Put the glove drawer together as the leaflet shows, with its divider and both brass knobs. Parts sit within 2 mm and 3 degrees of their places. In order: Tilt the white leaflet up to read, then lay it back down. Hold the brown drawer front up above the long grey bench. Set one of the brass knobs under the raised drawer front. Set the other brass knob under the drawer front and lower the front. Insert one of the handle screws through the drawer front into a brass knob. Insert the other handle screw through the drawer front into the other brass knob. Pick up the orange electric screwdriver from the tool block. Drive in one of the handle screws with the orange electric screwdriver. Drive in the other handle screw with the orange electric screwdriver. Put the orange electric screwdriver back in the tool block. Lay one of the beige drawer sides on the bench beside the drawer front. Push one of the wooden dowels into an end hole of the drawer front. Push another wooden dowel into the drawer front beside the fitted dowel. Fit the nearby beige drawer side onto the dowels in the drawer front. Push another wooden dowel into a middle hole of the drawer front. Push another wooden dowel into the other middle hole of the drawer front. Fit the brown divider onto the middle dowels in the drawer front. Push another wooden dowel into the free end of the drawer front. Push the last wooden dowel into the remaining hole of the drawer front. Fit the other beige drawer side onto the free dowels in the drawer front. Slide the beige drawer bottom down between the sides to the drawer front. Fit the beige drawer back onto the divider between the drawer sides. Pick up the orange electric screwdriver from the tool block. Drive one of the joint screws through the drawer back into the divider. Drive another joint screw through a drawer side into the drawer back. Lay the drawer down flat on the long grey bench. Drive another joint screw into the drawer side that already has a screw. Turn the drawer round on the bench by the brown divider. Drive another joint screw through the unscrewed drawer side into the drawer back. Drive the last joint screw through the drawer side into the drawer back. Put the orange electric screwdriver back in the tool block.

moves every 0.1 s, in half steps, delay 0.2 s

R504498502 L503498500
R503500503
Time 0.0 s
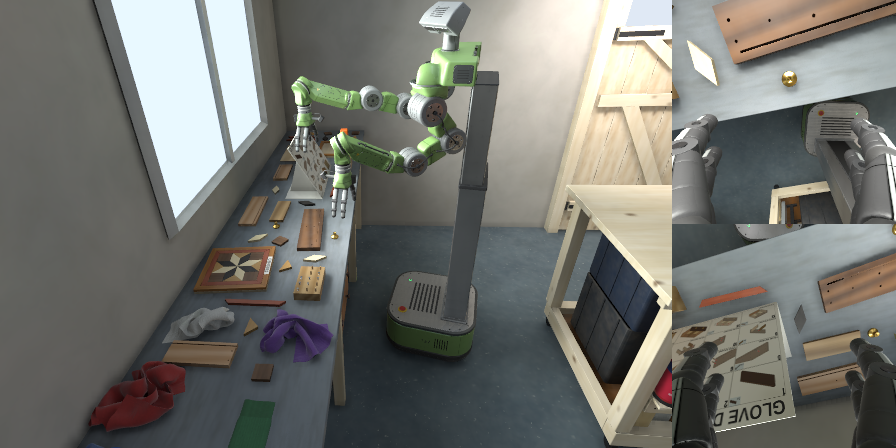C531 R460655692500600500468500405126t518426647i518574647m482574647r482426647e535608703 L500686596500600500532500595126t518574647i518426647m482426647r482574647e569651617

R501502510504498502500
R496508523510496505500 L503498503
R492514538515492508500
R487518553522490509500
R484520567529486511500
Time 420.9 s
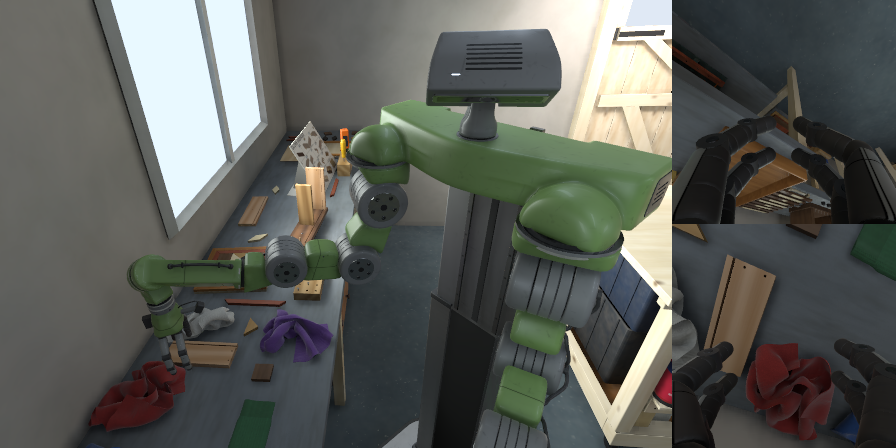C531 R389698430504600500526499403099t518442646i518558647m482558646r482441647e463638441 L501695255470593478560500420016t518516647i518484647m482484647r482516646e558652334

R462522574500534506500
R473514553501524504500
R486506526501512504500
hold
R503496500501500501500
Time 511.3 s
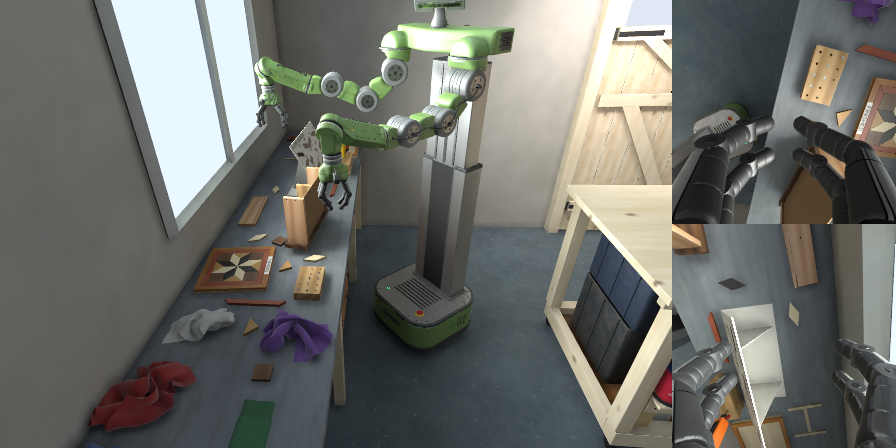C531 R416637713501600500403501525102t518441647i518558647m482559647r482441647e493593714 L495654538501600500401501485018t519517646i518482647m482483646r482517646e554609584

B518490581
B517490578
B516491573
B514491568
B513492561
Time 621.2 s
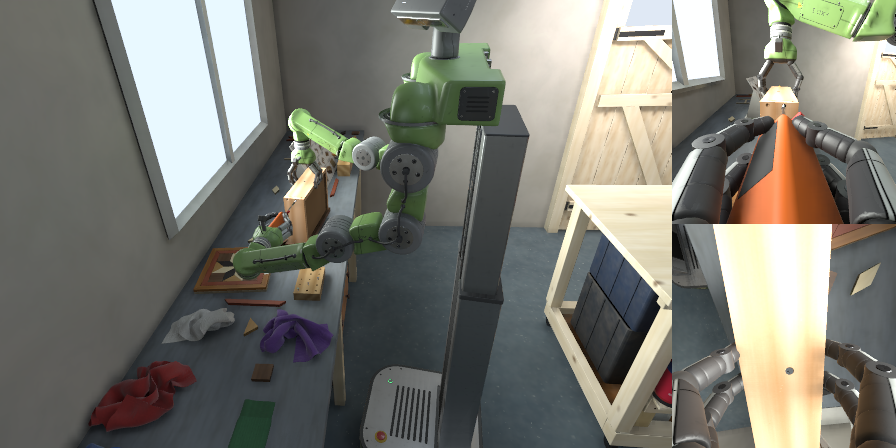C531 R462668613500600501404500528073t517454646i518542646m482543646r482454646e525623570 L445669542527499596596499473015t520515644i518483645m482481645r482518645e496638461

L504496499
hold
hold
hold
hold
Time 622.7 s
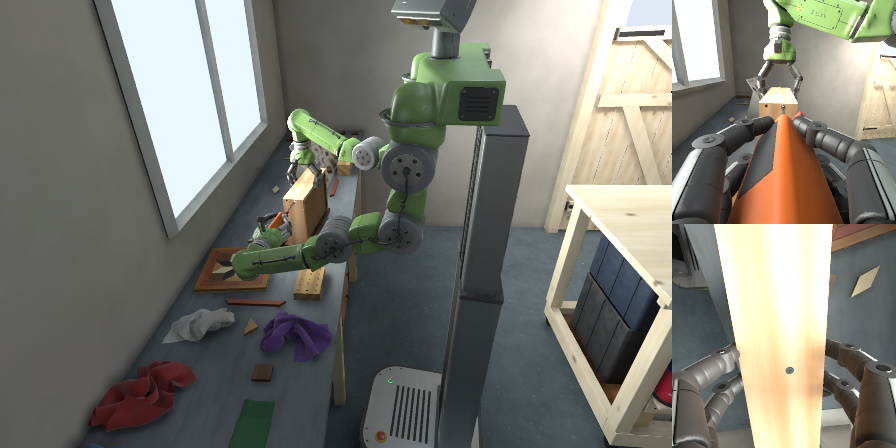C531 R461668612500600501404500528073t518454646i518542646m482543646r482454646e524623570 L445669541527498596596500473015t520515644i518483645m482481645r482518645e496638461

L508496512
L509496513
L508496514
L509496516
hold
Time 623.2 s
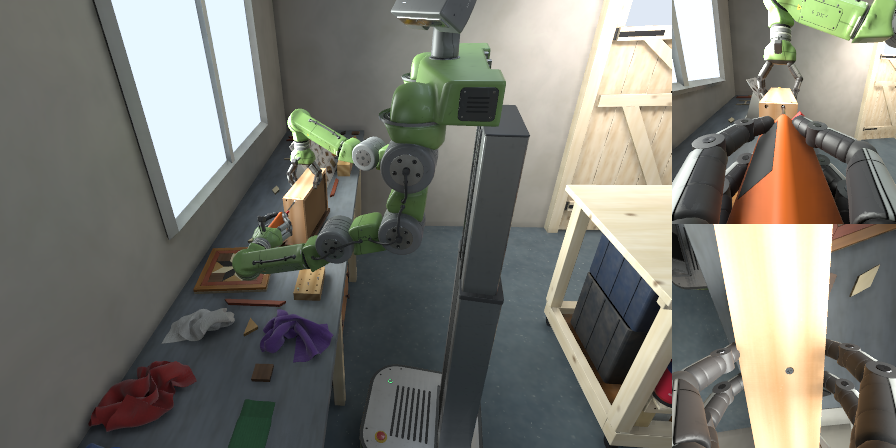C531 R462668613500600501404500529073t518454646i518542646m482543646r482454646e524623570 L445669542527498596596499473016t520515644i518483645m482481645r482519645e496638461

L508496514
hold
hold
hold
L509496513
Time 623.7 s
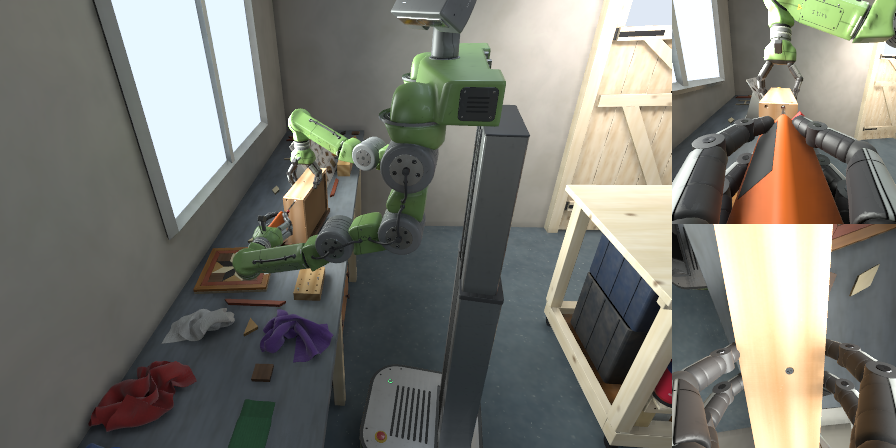C531 R462668613500600501404499529073t518454646i518542646m482543646r482454646e524623570 L445668542527498596596499473016t520515644i518483645m482481645r482519645e496638461

Le503512506
hold
hold
hold
L507496513
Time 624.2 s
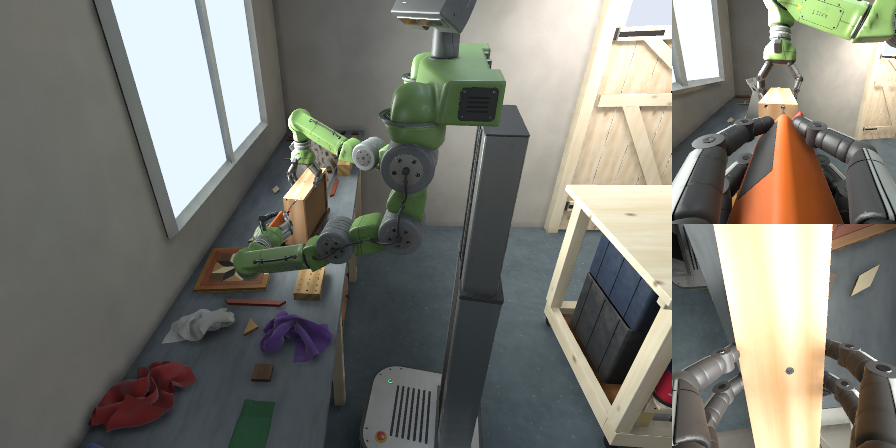C531 R462668613500600501404499528073t518454646i518542646m482543646r482454646e525623570 L446669543527498596596499473016t520515644i518483645m482481645r482519645e496638461

L508496514
L508496514
L509496516
hold
hold
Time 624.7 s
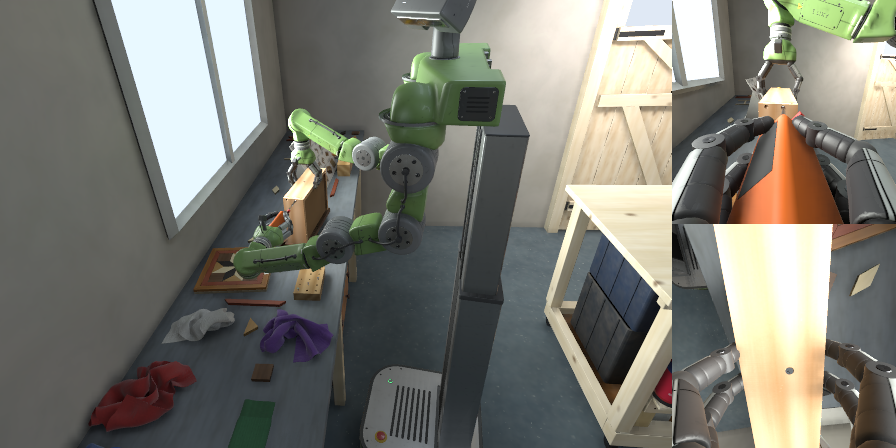C531 R462668613500600501404499529073t518454646i518542646m482543646r482455646e525623570 L446669543527498596596499473016t520515644i518483645m482481645r482519645e496638461

L508496514
hold
L508496514
hold
hold
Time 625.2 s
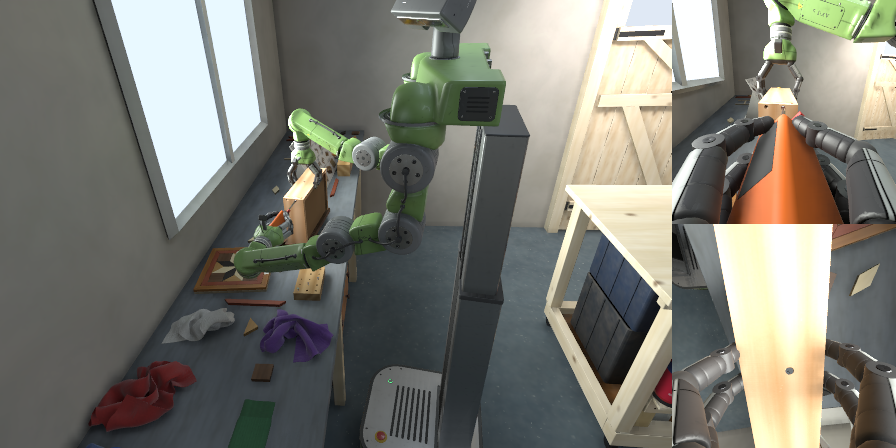C531 R462668613500600501404499529073t518454646i518542646m482543646r482455646e525623570 L446669544527498596596499473016t520515644i518483645m482481645r482519645e496638462

L508496514
hold
hold
hold
hold
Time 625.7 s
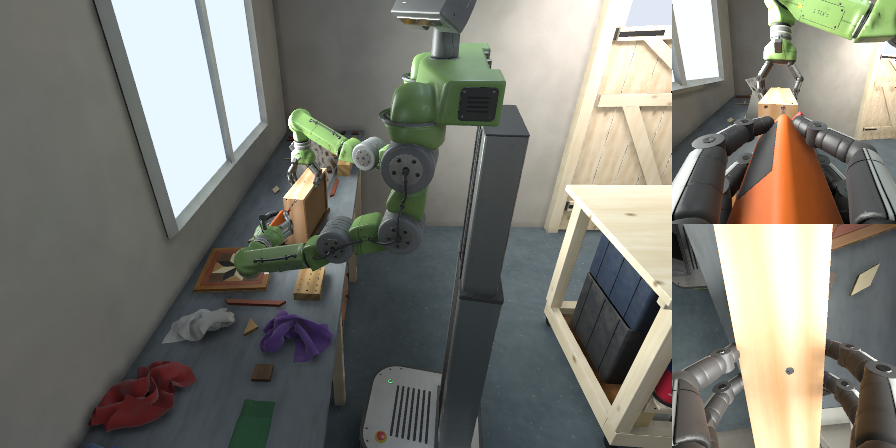C531 R462668613500600501404499529073t518454646i518542646m482543646r482455646e525623570 L446669544527498596596499473015t520515644i518483645m482481645r482519645e496638462

hold
L508496514
hold
L509496516
hold
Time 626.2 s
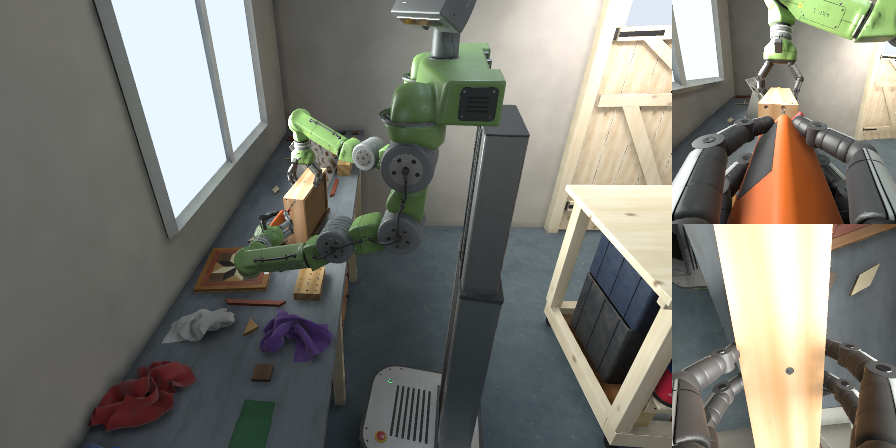C531 R462668613500600501404499529073t518454646i518542646m482543646r482455646e525623570 L446669544527498596596499473015t520515644i518483645m482481645r482519645e496638462

L509496516
L509496516
L509496516
hold
hold
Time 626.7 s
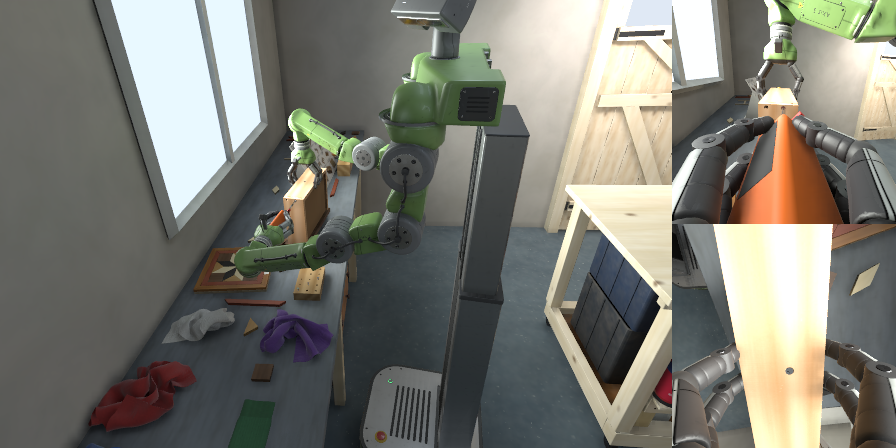C531 R462668613500600501404499529073t517454646i518542646m482543646r482455646e525623570 L446669545527498596596499473015t520515644i518483645m482481645r482519645e496638462

L509496516
hold
hold
hold
hold
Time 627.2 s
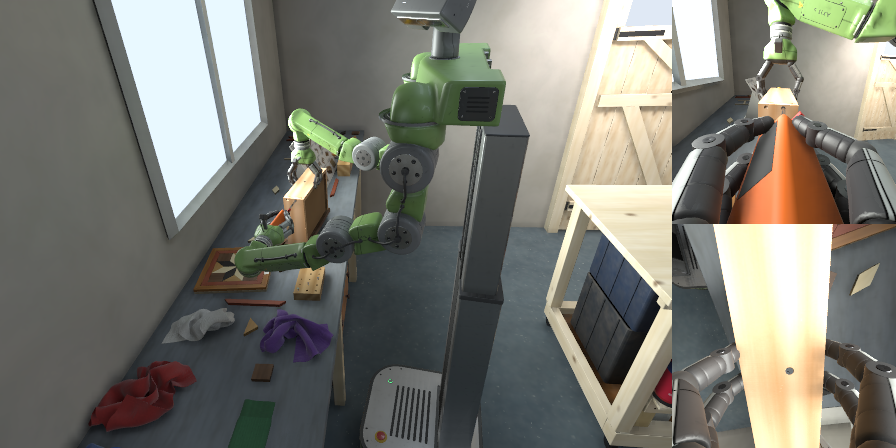C531 R462668613500600501404499529073t517454646i518542646m482543646r482455646e525623570 L446669545527498596596499473015t520515644i518483645m482481645r482519645e497638462

L509496516
hold
hold
hold
hold
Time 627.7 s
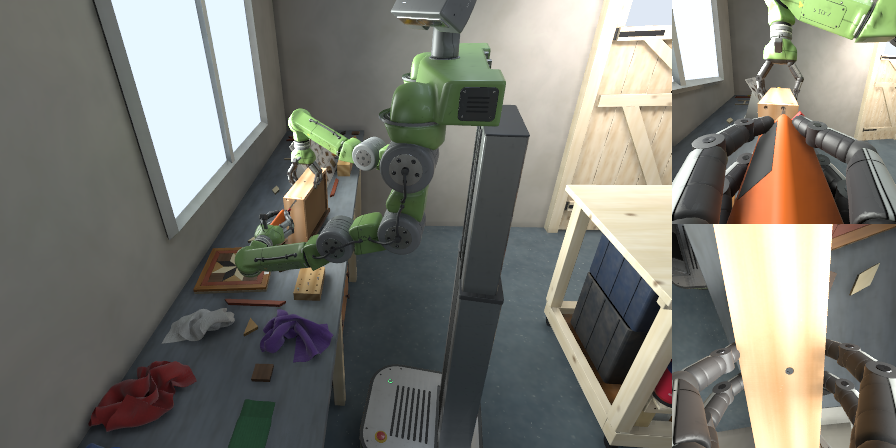C531 R462668613500600501404499529073t517454646i518542646m482543646r482455646e525623570 L446669545527498596596498473015t520515644i518483645m482481645r482519645e497638462

hold
L508496514
hold
L508496514
hold
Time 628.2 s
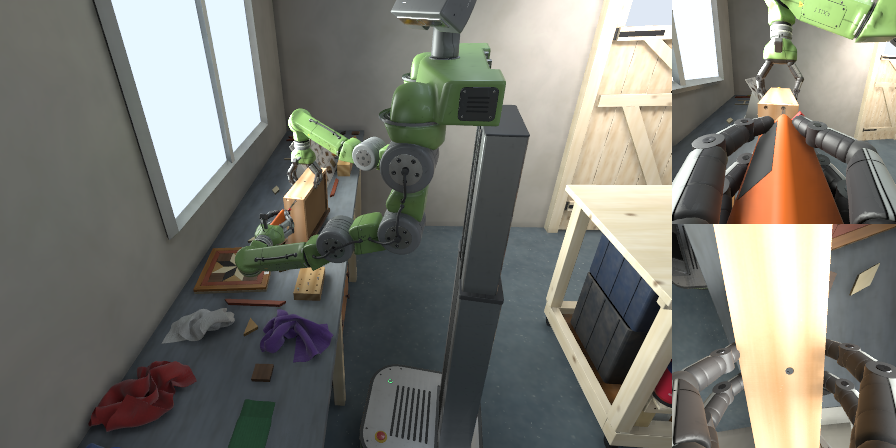C531 R462668613500600501404499529073t517454646i518542646m482543646r482455646e525623570 L446669546527498596596498473015t520515644i518483645m482481645r482519645e497638462

hold
L508496514
hold
hold
L508496514
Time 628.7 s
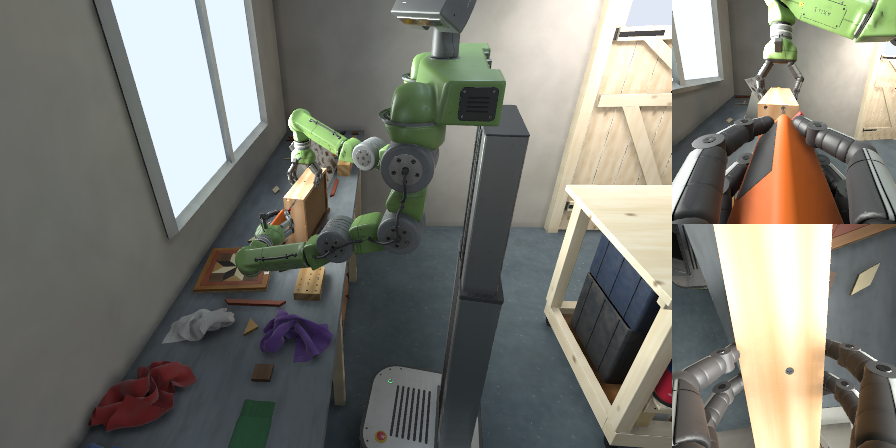C531 R462668613500600501404499529073t517454646i518542646m482543646r482455646e525623570 L447669546527498596596498472015t520515644i518483645m482481645r482519645e497638462

hold
L508494514
hold
L509496516
hold
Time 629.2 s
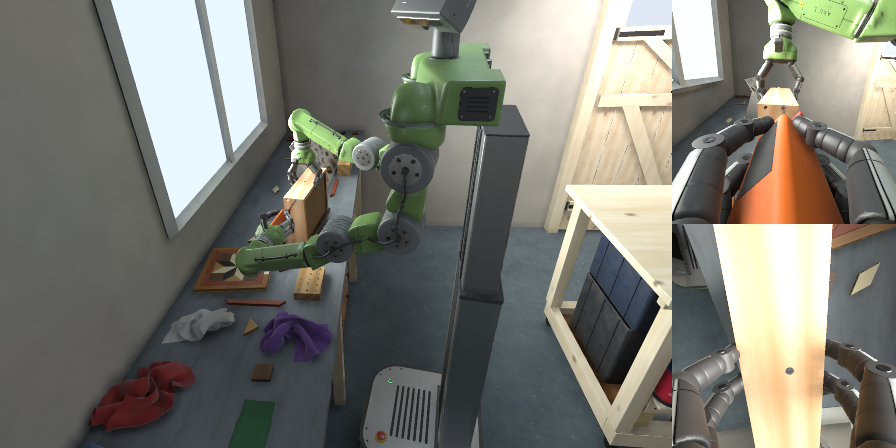C531 R462668613500600501404499529073t517454646i518542646m482543646r482455646e525623570 L447669546527498596596498472015t520515644i518483645m482481645r482519645e496638463

hold
hold
hold
hold
hold
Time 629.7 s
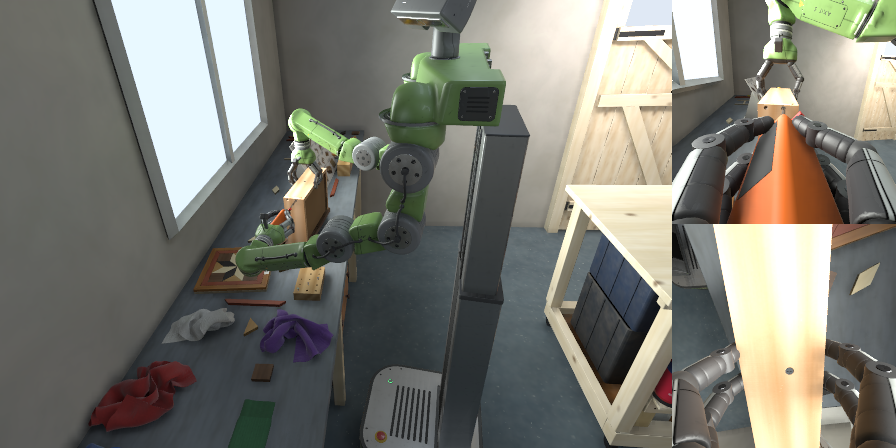C531 R462668613500600501404499529073t517454646i518542646m482543646r482455646e525623570 L447669546527498596596498473015t520515644i518483645m482481645r482519645e497639463

L508494514
hold
hold
L508496514
hold
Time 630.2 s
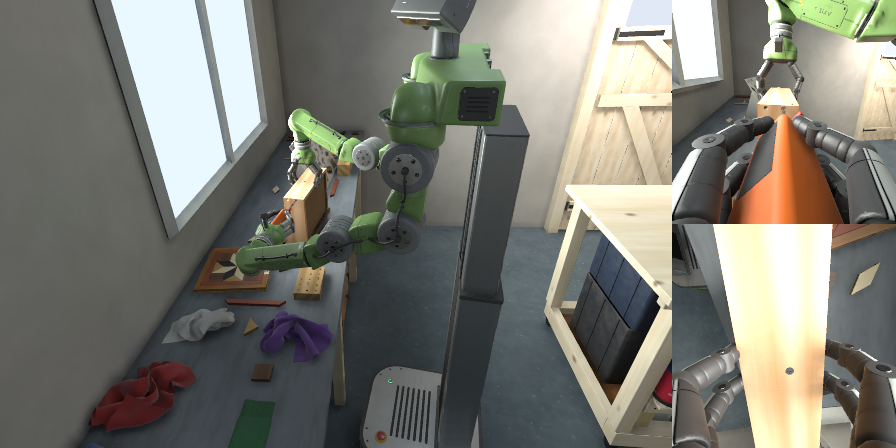C531 R462668613500600501404499529073t517454646i518542646m482543646r482455646e525623570 L447669546527498596596498473015t520515644i518483645m482481645r482519645e497638463

L509496516
hold
hold
hold
hold
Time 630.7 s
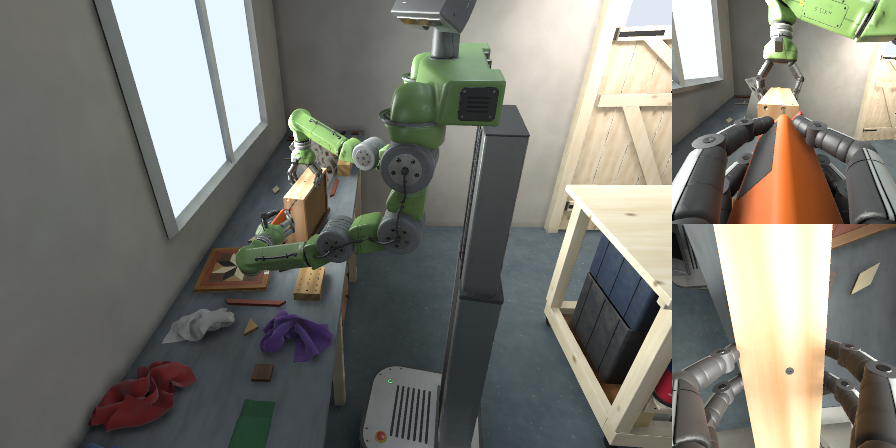C531 R462668613500600501404499529073t517454646i518542646m482543646r482455646e525623570 L447669547527498596596498473015t520515644i518483645m482481645r482519645e497639463

hold
hold
L509494516
hold
L511496517
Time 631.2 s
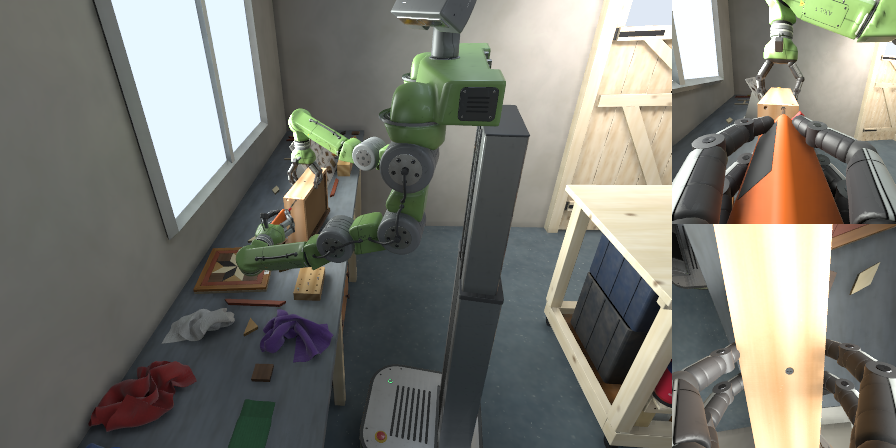C531 R462668613500600501404499529073t517454646i518542646m482543646r482454646e525623570 L447669547527498596596498473015t520515644i518483645m482481645r482519645e497639463

hold
hold
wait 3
L509494519
hold
hold
